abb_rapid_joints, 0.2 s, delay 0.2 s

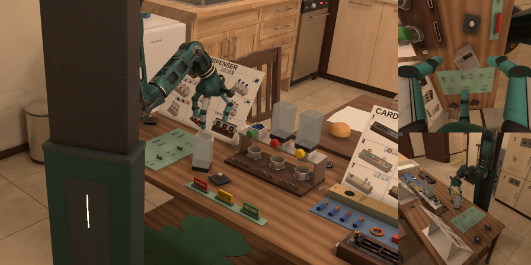R joints 27 0 122 -22 -88 -151, 357 -191 190, 0 0 -100, -45 89 0, 97, tips 0 -57 152, 49 29 152, -49 28 152. Torso joints 779. Base. Camera -1170 -494 883, 88 19 -43, 24 -97 6
MoveAbsJ [27.4,0.2,121.7,-22.2,-87.9,-150.6], vmax, fine, tool0;
g_MoveTo 97.3;
Set_thumb [0.0,-56.8,152.2];
Set_index [49.5,28.6,152.0];
Set_middle [-49.3,28.5,152.3];
Set_torso [778.8];
Set_base [0.0,0.0,0.0];

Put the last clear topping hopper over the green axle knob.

MoveAbsJ [25.9,-3.5,117.0,-22.8,-80.3,-147.0], vmax, fine, tool0;
g_MoveTo 97.9;
Set_thumb [0.0,-56.2,152.0];
Set_index [49.3,28.4,151.9];
Set_middle [-49.2,28.5,152.1];
